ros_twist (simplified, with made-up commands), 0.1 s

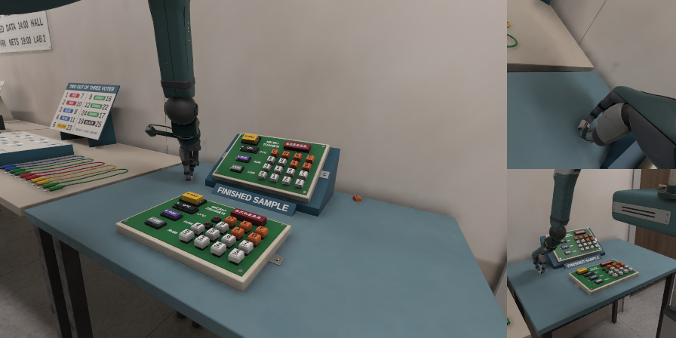R 552 306 21, -1 2 -100, 88 48 0, 5, tips 15 32 125, 16 60 125, 6 44 73. Base. Camera 22 -249 272, 82 50 -29, 53 -85 5

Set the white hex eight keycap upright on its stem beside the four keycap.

twist: {linear: {x: -0.035, y: -0.045, z: 0.119}, angular: {x: -0.01, y: 0.00, z: -0.05}}
gripper: {position: 0.003}
thumb: {thumb_x: 0.000, thumb_y: 0.000, thumb_z: 0.000}
index: {index_x: 0.000, index_y: 0.000, index_z: 0.000}
middle: {middle_x: 0.000, middle_y: 0.000, middle_z: 0.000}
cmd_vel: {linear: {x: 0.000, y: 0.000}, angular: {z: 0.00}}
